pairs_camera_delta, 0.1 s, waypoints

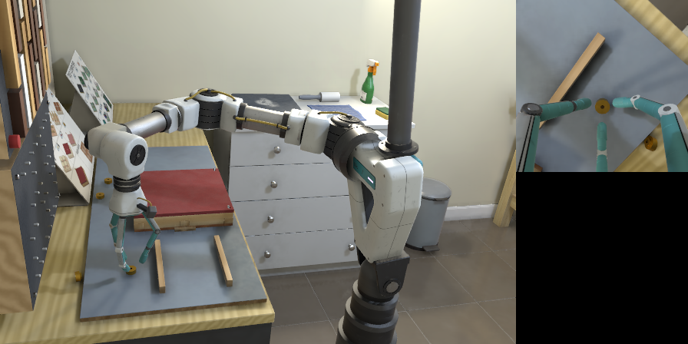R -309 216 1212, -7 90 43, -93 10 -36, 38, tips 0 -25 200, 22 13 200, -22 13 200. Base. Camera 784, 7 -90 -43

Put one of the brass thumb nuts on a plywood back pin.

position x=-3 y=+21 z=+9 rotation rx=+0.0 ry=-0.1 rz=+0.2 grip=+1 thumb thumb_x=+0 thumb_y=+0 thumb_z=+0 index index_x=+1 index_y=+0 index_z=+0 middle middle_x=+0 middle_y=+0 middle_z=+0 | base forward=+0 left=+0 turn_left=+0.0
